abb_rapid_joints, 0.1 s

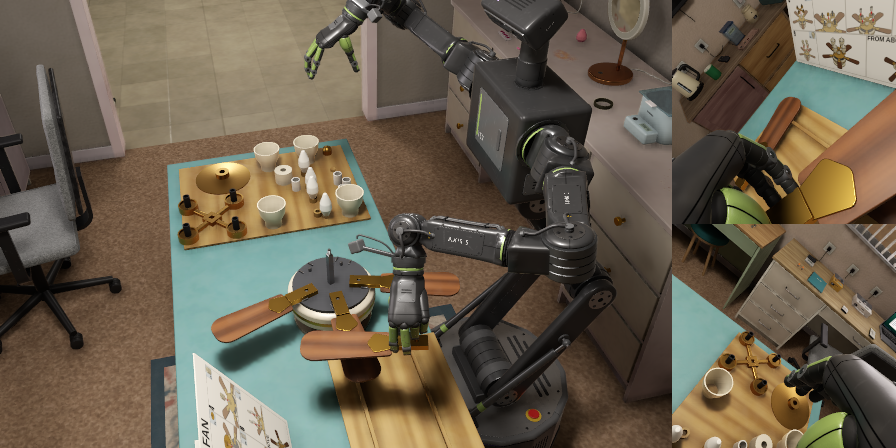R joints 119 65 -78 115 -91 97 -130, 406 -274 432, 0 0 -100, 100 0 0, 96, tips 15 -12 123, 21 106 124, 4 106 125, -13 107 122, -28 104 102. L joints 104 68 -110 110 59 -98 111, 437 429 189, -3 2 -100, -33 -94 -1, 23, tips 15 -27 124, 23 -66 125, 2 -64 124, -9 -40 59, -20 -38 54. Torso joints 458. Base. Camera 722 1291 1220, -15 -76 -63, -98 22 -4
T_ROB_R: MoveAbsJ [119.4,64.7,-77.9,114.8,-90.6,96.5,-130.3], vmax, fine, tool0;
T_ROB_R: g_MoveTo 96.0;
T_ROB_R: Set_thumb [14.9,-12.0,123.1];
T_ROB_R: Set_index [21.1,105.6,124.2];
T_ROB_R: Set_middle [3.9,106.3,125.3];
T_ROB_R: Set_ring [-12.6,106.7,121.6];
T_ROB_R: Set_little [-28.2,104.4,102.2];
T_ROB_L: MoveAbsJ [103.6,67.9,-110.0,110.0,58.6,-97.8,111.0], vmax, fine, tool0;
T_ROB_L: g_MoveTo 23.2;
T_ROB_L: Set_thumb [15.4,-26.7,124.0];
T_ROB_L: Set_index [23.3,-65.6,125.2];
T_ROB_L: Set_middle [1.7,-64.3,124.4];
T_ROB_L: Set_ring [-9.4,-40.0,58.7];
T_ROB_L: Set_little [-20.3,-38.3,54.1];
Set_torso [458.1];
Set_base [0.0,0.0,0.0];

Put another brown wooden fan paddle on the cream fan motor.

T_ROB_L: MoveAbsJ [103.3,61.6,-106.9,110.4,60.9,-99.3,111.8], vmax, fine, tool0;
T_ROB_L: g_MoveTo 8.5;
T_ROB_L: Set_thumb [19.4,-68.8,102.9];
T_ROB_L: Set_index [20.8,-43.7,116.9];
T_ROB_L: Set_middle [4.7,-43.2,113.9];
T_ROB_L: Set_ring [-9.6,-40.2,58.1];
T_ROB_L: Set_little [-19.7,-38.2,54.5];
Set_base [-0.1,0.0,0.0];
